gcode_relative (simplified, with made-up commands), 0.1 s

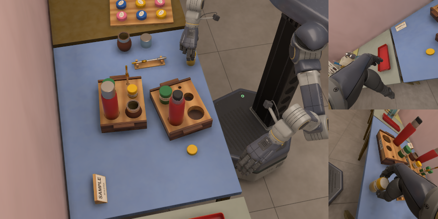R 331 -186 67, 0 0 -100, 65 76 0, 38, tips 15 19 124, 24 72 126, 6 72 125, -10 40 66, -21 39 59. L 486 461 262, 0 0 -100, -100 0 0, 96, tips 15 12 123, 21 -106 124, 4 -106 125, -13 -107 122, -28 -104 102. Base. Camera 1120 920 1657, -28 -47 -84, -87 49 1

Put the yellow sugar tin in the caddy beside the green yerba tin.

T1 G91 G1 X0.0 Y0.0 Z0.0 A0.0 B0.0 C0.0 S21.1
T1 M100 (thumb) 0.9 12.2 -2.9
T1 M100 (index) -0.9 -4.7 -1.4
T1 M100 (middle) 0.0 -3.6 -2.2
T1 M100 (ring) 0.0 0.0 -2.2
T1 M100 (little) 0.4 0.0 -1.3
